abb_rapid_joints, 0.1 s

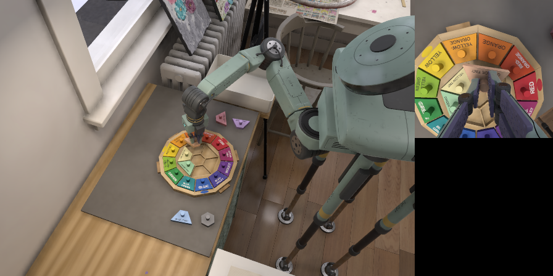R joints 64 109 -80 118 -72 91 109, 644 -22 95, 3 -5 -100, -80 -59 1, 12. Torso joints 590. Base. Camera 492 725 1172, 8 -57 -82, -99 -16 2
MoveAbsJ [63.6,108.8,-80.0,117.9,-71.9,91.3,109.4], vmax, fine, tool0;
g_MoveTo 12.5;
Set_torso [590.4];
Set_base [0.0,0.0,0.0];

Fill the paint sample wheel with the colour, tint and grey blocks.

MoveAbsJ [62.5,109.1,-82.3,119.7,-73.5,89.7,117.8], vmax, fine, tool0;
g_MoveTo 0.4;
Set_base [-0.2,0.0,0.0];
